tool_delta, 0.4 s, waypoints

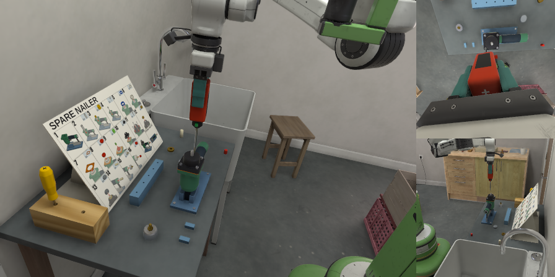R 9 267 630, -1 100 0, 12 0 99, 46. Base. Camera 657, 6 52 85, 99 -11 0

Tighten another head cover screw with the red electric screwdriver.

R486498535500500500484 B500500500
